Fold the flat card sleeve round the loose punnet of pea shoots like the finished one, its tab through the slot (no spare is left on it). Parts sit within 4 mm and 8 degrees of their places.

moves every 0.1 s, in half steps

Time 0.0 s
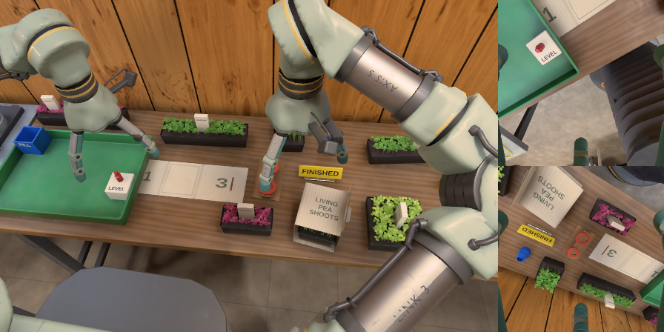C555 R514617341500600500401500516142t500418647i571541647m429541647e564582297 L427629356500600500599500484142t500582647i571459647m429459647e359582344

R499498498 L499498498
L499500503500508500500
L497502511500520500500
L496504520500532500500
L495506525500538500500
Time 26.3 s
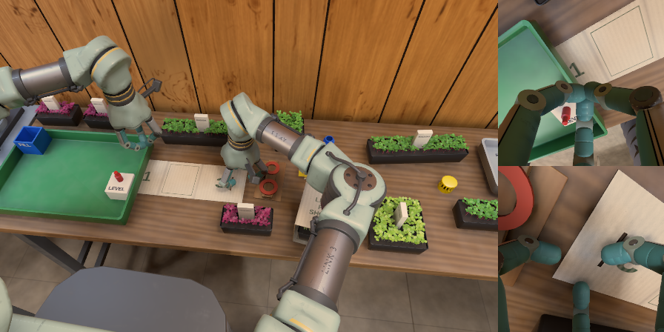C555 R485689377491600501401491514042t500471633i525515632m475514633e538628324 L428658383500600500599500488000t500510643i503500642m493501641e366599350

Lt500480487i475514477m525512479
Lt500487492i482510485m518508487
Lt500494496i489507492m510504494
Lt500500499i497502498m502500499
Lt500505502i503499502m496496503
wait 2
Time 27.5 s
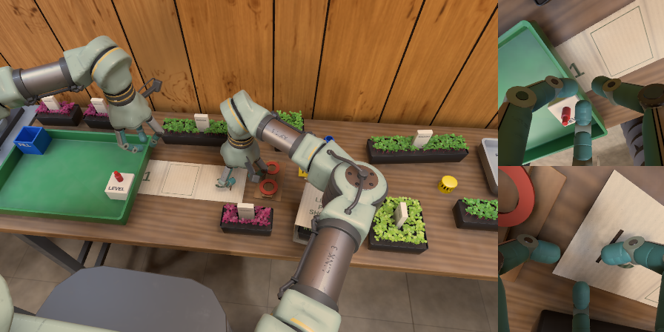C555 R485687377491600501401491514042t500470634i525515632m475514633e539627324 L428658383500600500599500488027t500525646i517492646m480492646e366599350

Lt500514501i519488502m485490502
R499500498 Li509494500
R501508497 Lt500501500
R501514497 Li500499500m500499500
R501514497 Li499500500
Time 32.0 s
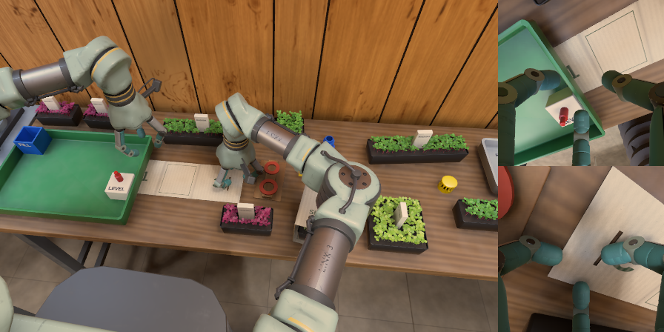C555 R482689377490600501401490514041t500472632i525515632m475514633e536629325 L429658383502600500600498491045t500531646i526485647m473485646e365600350

R491498499 L515516489497470482500t500496500i495502500m504502500
R491492499 L517520488494466481500t500496500i495502500m504502500
R493484498 L517522488493464479500t500496500i495502500m504502500
R493472498 L518520490492464480500t500496500i496503500m504502500
R491462499t500502500 L520520490492464480500t500496500i496503500m504502500
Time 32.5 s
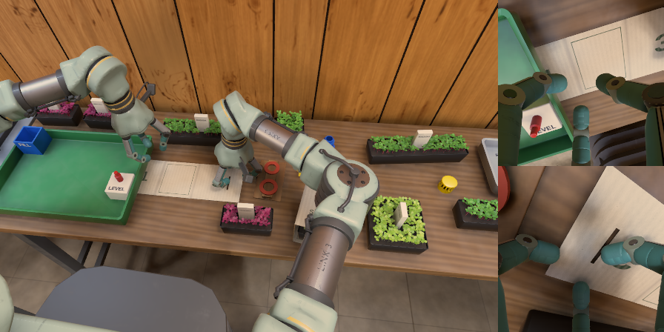C555 R481688377490600501401490514043t500470633i525515632m475514633e536628326 L432662382514599498598487512034t500526646i521488647m478488646e361609350

R487454498t500503499 L519520488490464480500t500496500i496503500m504502500
R483446499 L519522488490464480500t500496500i495503500m504502500
R475436499 L517520488488464481500t500496500i495503500m504502500
R466430500t500505498 L517520488487464479500t500496500i495503500m504502500
R457424503 L517520488485466479500t500496501i495503500m504502500
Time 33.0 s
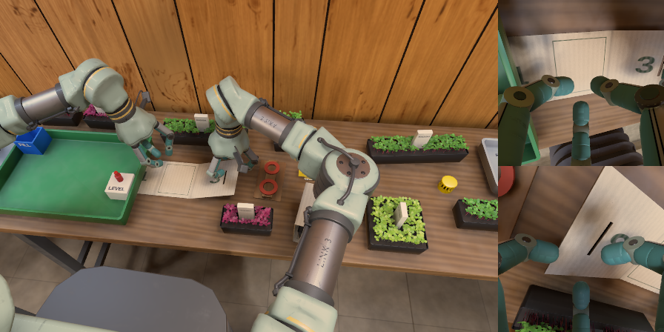C555 R478677378490600501401490514043t500469634i525515632m475514633e534621328 L437667380529596496588475540020t500519646i514492647m484491647e358618349

R447424504 L517522488485466479500t500496501i495503500m504502500
R435426506500500506500t500506498 L517522488483466480500t500496500i495503500m504503500
R426432506502500514500 L519522488483466480500t500494500i495503500m504503500
R423442507503500518500 L520522490481466481500t500494500i495503500m504503500
R425456507502500520500 L520522490481468481500t500495500i495503500m505502500
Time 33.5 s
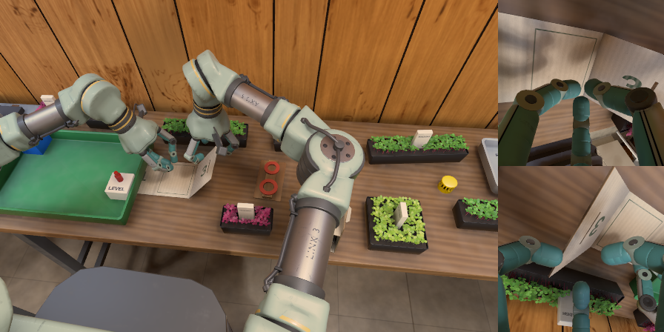C555 R468663379487599502402486514041t500473631i525515632m475514633e527613331 L441671378542590494573470561007t500513647i508496647m489494647e355628346

R432468504501500518500 L518520490480470483500t500494500m505502500
R442478503503500516500t500500502 L516518491483472484500t500494500i497501499m505503500
R461486502t500498503 L514514491486476488500t500497499i497502498m502501499e501542489
Rt500497503 L512510492488482489500t500495497i493504496m506504497e501534491
Rt500496503 Lt500495497m507504496e505524494
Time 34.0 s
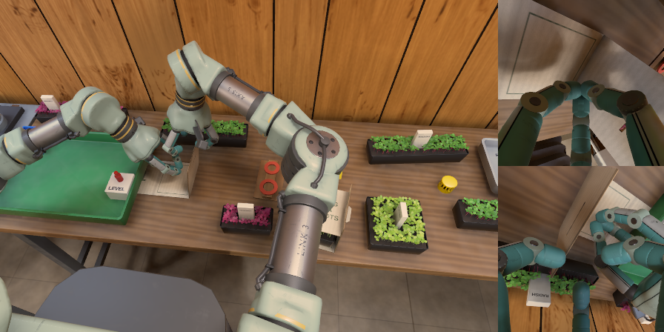C555 R456658381477597504404477514039t500475631i525515632m475514633e521614333 L445676376553584493556471578000t500508648i506496648m492496648e354637344

Rt500496503 L505502494
Rt500495503
hold
Rt500495503
hold
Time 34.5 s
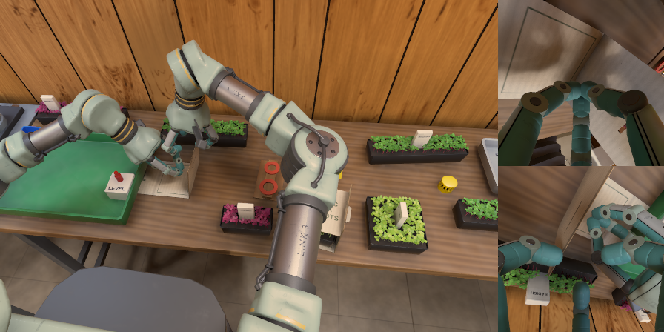C555 R455657381476597504404476514041t500472632i525515632m475514633e521613333 L445676376555583492553472580000t500508647i505496648m493496647e354639343

hold
L502500499
Rt500496502 L504504499m506503497
L508506498
L508508498
